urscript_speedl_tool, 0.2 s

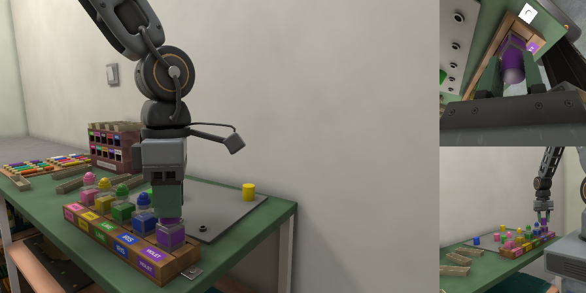R -78 151 360, 0 100 0, 8 0 -100, 31. Base. Camera 250, 0 18 98, 100 1 0

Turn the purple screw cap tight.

speedl(in_tool([0.004, 0.000, 0.003, 0.00, 0.00, 2.00]), a=5)
rq_move(185)
set_base([0.000, 0.000, 0.00])
